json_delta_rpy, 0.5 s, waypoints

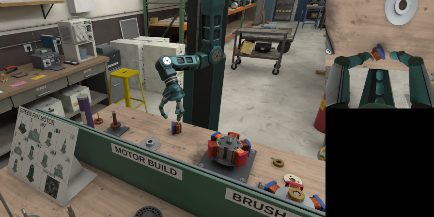R 269 -129 864, 0 1 -100, -72 -69 -1, 56, tips 0 -36 152, 32 18 153, -31 18 153. Base. Camera 1159 -12 1383, -87 -17 -47, -17 98 -3

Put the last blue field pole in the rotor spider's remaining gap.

{"arm": {"position": {"x": -2.3, "y": -5.2, "z": -7.5}, "rotation": {"roll": -0.8, "pitch": -0.3, "yaw": -0.1}, "thumb": {"thumb_x": 0.0, "thumb_y": 0.3, "thumb_z": 0.1}, "index": {"index_x": -0.3, "index_y": -0.1, "index_z": -0.1}, "middle": {"middle_x": -0.5, "middle_y": 0.4, "middle_z": -0.2}}, "base": {"forward": 0.1, "left": 0.0, "turn_left": 0.0}}
